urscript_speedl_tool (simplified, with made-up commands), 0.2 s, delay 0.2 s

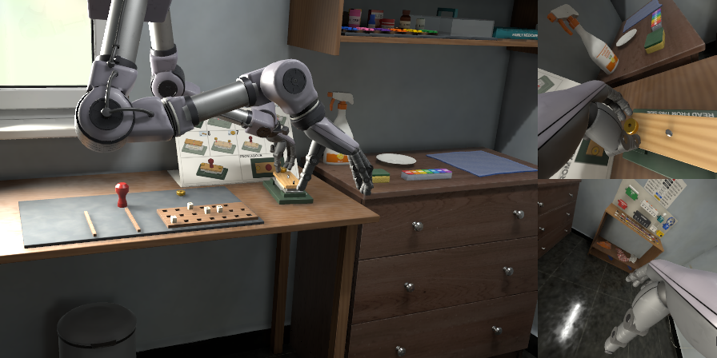R 140 341 1108, 0 100 0, 99 0 15, 96, tips 15 -12 123, 26 105 124, 5 106 125, -16 106 122, -40 102 103. L 78 540 1924, 0 100 0, -61 0 -80, 36, tips 16 -21 124, 23 -72 125, 5 -72 125, -12 -41 60, -27 -38 55. Base. Camera 1413, 2 29 96, 100 -6 0

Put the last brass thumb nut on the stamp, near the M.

right: speedl(in_tool([0.000, 0.000, 0.000, 0.00, 0.00, 0.00]), a=5)
right: rq_move(0)
right: set_thumb([0.000, 0.000, 0.000])
right: set_index([0.000, 0.000, 0.000])
right: set_middle([0.000, 0.000, 0.000])
right: set_ring([0.000, 0.000, 0.000])
right: set_little([0.000, 0.000, 0.000])
left: speedl(in_tool([-0.002, 0.002, -0.036, 0.00, 0.00, 0.00]), a=5)
left: rq_move(162)
left: set_thumb([-0.003, -0.006, 0.004])
left: set_index([0.000, 0.000, 0.000])
left: set_middle([0.000, 0.000, 0.000])
left: set_ring([0.000, 0.000, 0.000])
left: set_little([0.000, 0.001, 0.006])
set_base([0.000, 0.000, 0.00])
